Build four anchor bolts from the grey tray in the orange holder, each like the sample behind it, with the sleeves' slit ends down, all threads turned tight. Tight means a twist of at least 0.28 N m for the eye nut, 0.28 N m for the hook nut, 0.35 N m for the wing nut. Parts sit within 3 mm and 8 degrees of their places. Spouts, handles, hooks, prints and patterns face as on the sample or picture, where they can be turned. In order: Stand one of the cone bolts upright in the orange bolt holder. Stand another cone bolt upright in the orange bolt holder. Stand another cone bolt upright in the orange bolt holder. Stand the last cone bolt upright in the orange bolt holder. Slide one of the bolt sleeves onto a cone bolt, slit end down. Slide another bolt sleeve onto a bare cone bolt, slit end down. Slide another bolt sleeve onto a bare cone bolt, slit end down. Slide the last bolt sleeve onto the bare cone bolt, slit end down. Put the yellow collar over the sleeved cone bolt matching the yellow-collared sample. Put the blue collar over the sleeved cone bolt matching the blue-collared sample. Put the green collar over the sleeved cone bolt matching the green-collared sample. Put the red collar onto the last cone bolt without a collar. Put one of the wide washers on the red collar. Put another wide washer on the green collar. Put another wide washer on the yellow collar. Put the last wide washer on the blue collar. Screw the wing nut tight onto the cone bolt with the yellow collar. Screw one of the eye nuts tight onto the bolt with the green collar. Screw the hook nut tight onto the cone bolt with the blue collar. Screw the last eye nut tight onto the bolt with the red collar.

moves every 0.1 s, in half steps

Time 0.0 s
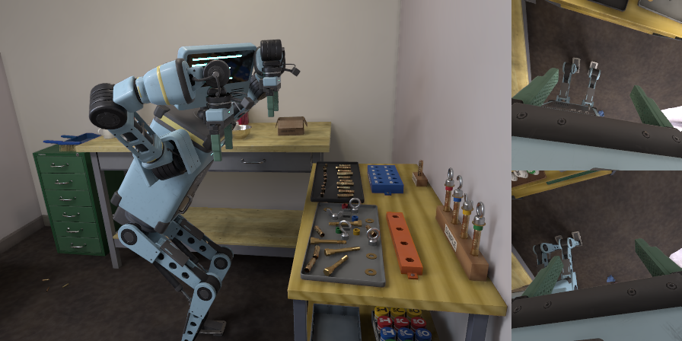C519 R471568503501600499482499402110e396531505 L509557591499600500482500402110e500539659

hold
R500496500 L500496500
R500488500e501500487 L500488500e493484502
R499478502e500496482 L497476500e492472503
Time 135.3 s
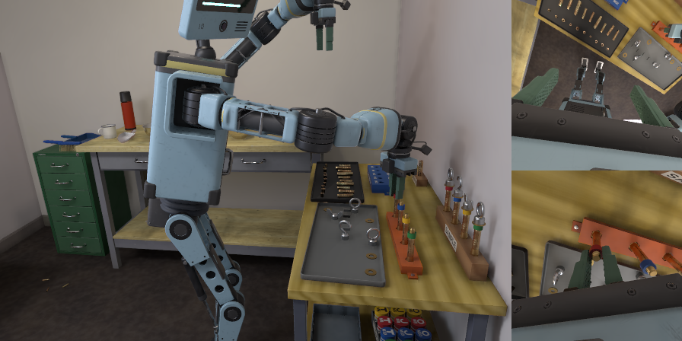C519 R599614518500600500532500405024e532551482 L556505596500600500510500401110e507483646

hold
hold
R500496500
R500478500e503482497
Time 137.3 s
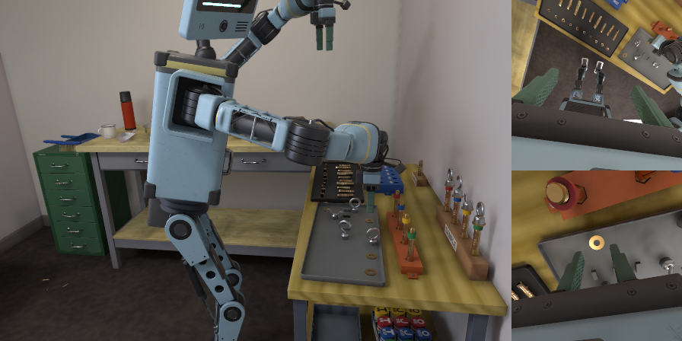C519 R581625522501600500475500403040e525555471 L556505596500600500510500401110e507483646

R500526500
R500540500
R500544500
R500538500
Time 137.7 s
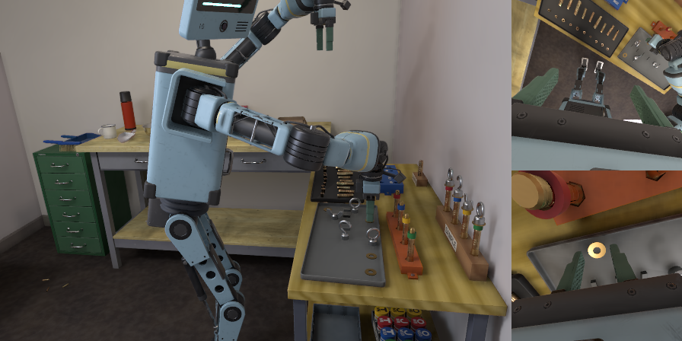C519 R581634522500600500475500403040e525559472 L556505596500600500510500401110e507483646

R500524500
R500512500
R500504500
hold
hold
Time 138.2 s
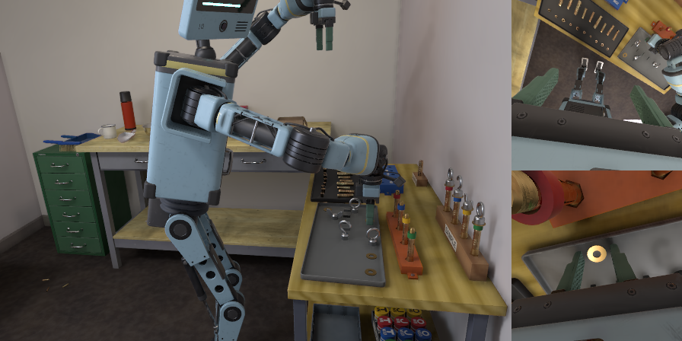C519 R581635522501600499475500403040e525560473 L556505596500600500510500401110e507483646

R500504500500500500496
hold
R500504500500500500496
hold
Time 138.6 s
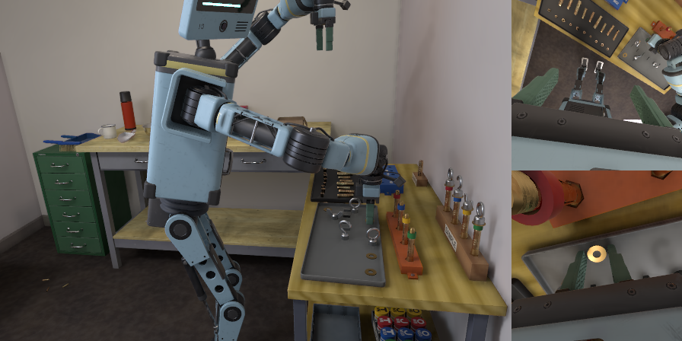C519 R581635522501600499475500403033e525560473 L556505596500600500510500401110e507483646

R500504500500500500496
hold
R500504500500500500496
hold
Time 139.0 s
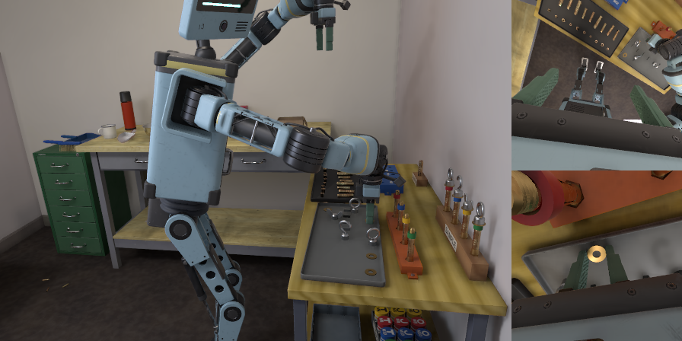C519 R581635522500600500475500403027e525560473 L556505596500600500510500401110e507483646

R500504500500500500496
hold
R500504500500500500496
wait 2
R500488500
R501468498
R513438498
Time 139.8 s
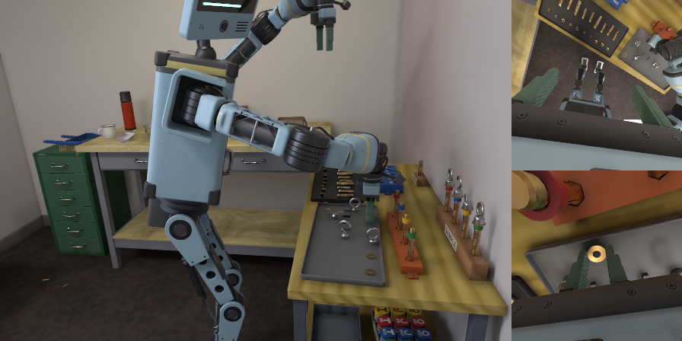C519 R581632522501600500475500403026e525559472 L556505596500600500510500401110e507483646

R522418496e510458498
R537410495
R545412491
R550414491
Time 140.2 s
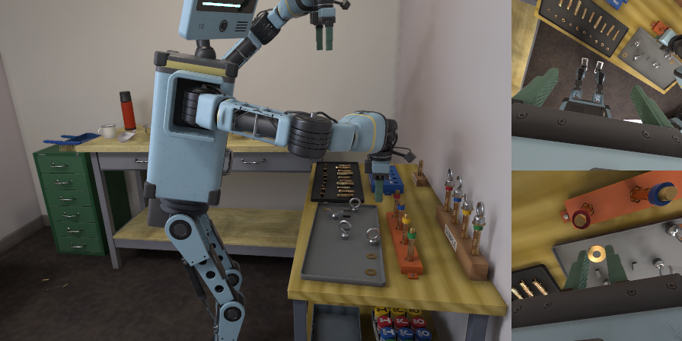C519 R588614521500600500475500403026e527551473 L556505596500600500510500401110e507483646

R550414491
R550414491
R546424493
R529468494
